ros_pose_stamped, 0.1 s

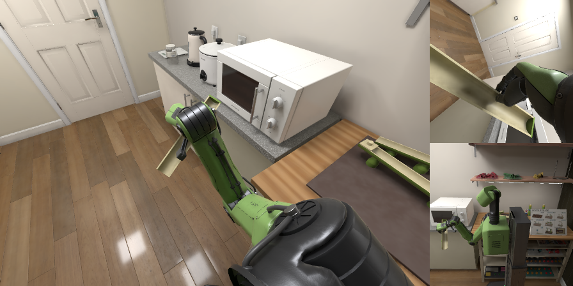R 527 -277 175, 30 -51 -80, 94 27 19, 0, tips 15 38 124, 25 52 126, 6 53 125, -10 43 55. Base. Head -40 45. Camera 113 -53 558, 54 -45 -71, -64 -77 0
pose: {position: {x: 0.5270, y: -0.2770, z: 0.1754}, orientation: {x: 0.594, y: 0.740, z: -0.111, w: 0.295}}
gripper: {position: 0.0000}
thumb: {thumb_x: 0.0152, thumb_y: 0.0383, thumb_z: 0.1243}
index: {index_x: 0.0248, index_y: 0.0520, index_z: 0.1259}
middle: {middle_x: 0.0064, middle_y: 0.0531, middle_z: 0.1247}
ring: {ring_x: -0.0099, ring_y: 0.0428, ring_z: 0.0552}
base: {forward: 0.0000, left: 0.0000, turn_left: 0.000}
head: {pan: -0.696, tilt: 0.782}

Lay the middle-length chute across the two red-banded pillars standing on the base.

pose: {position: {x: 0.5270, y: -0.2772, z: 0.1923}, orientation: {x: 0.595, y: 0.739, z: -0.112, w: 0.296}}
thumb: {thumb_x: 0.0165, thumb_y: 0.0503, thumb_z: 0.1203}
index: {index_x: 0.0225, index_y: 0.0449, index_z: 0.1234}
middle: {middle_x: 0.0058, middle_y: 0.0476, middle_z: 0.1218}
ring: {ring_x: -0.0098, ring_y: 0.0420, ring_z: 0.0557}
